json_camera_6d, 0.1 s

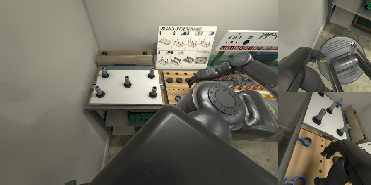R 344 -33 625, -1 58 82, -95 -26 17, 56, tips 15 11 124, 24 82 126, 7 82 125, -10 40 66, -22 39 59. L -184 447 448, 68 55 49, 56 3 -83, 96, tips 15 12 123, 21 -106 124, 4 -106 125, -13 -107 122, -28 -104 102. Base. Head -46 54. Camera 1415, 1 -58 -81
{"right": {"position": [0.344, -0.033, 0.625], "rotation": [-0.314, 0.773, -0.551, -0.949, -0.265, 0.170], "gripper": 0.056, "thumb": [0.015, 0.011, 0.124], "index": [0.024, 0.082, 0.126], "middle": [0.007, 0.082, 0.125], "ring": [-0.010, 0.040, 0.066], "little": [-0.022, 0.039, 0.059]}, "left": {"position": [-0.184, 0.447, 0.448], "rotation": [0.472, -0.833, 0.288, 0.564, 0.034, -0.825], "gripper": 0.096, "thumb": [0.015, 0.012, 0.123], "index": [0.021, -0.106, 0.124], "middle": [0.004, -0.106, 0.125], "ring": [-0.013, -0.107, 0.122], "little": [-0.028, -0.104, 0.102]}, "base": [0.000, 0.000, 0.000], "head": [-0.803, 0.942]}

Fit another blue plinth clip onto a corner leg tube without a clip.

{"right": {"position": [0.410, -0.010, 0.627], "rotation": [-0.298, 0.779, -0.552, -0.955, -0.247, 0.166], "gripper": 0.056, "thumb": [0.015, 0.011, 0.124], "index": [0.023, 0.082, 0.126], "middle": [0.007, 0.082, 0.125], "ring": [-0.010, 0.040, 0.066], "little": [-0.021, 0.039, 0.060]}, "left": {"position": [-0.184, 0.447, 0.448], "rotation": [0.472, -0.833, 0.288, 0.564, 0.034, -0.825], "gripper": 0.096, "thumb": [0.015, 0.012, 0.123], "index": [0.021, -0.106, 0.124], "middle": [0.004, -0.106, 0.125], "ring": [-0.013, -0.107, 0.122], "little": [-0.028, -0.104, 0.102]}, "base": [0.000, 0.000, 0.000], "head": [-0.801, 0.939]}
